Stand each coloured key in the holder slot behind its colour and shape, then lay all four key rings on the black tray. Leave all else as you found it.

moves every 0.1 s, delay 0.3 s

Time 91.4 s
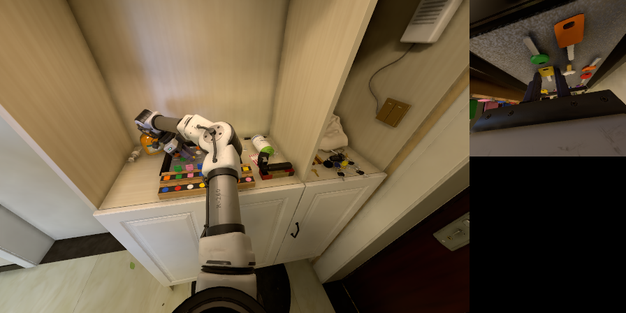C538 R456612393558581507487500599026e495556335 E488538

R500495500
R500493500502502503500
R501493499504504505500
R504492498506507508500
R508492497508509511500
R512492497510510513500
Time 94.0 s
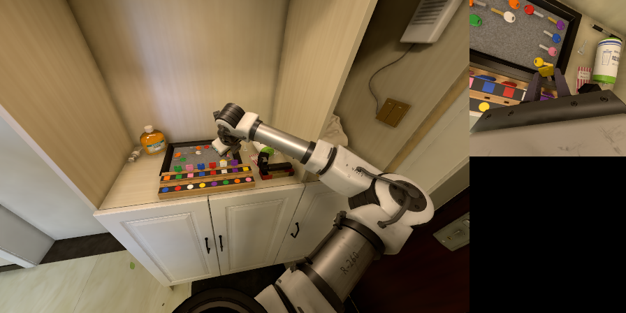C538 R499594380490581557577470556026e577566293 E488538

R518499491510510514500
R515501492510511514500
R514502492510511514500
R512504494510510513500
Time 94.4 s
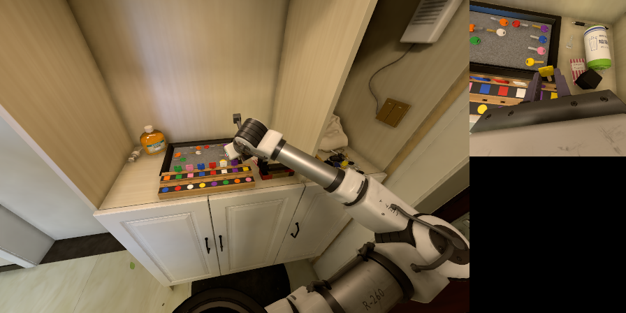C538 R507592376485570570590480539026e585578279 E488538

R509505495509509512500
R505505496507507509500
R503504497505505506500
R501502499503503503500
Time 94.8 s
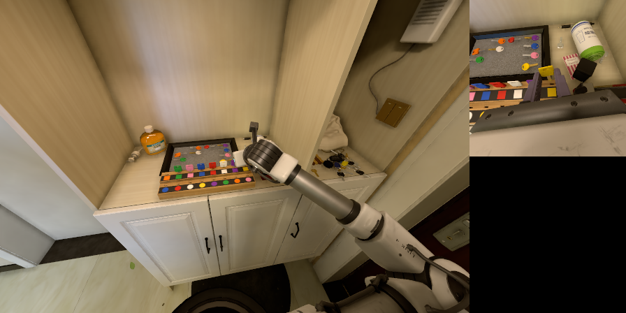C538 R513593373484555582597493523026e588592269 E488538

hold
hold
R500500500
hold
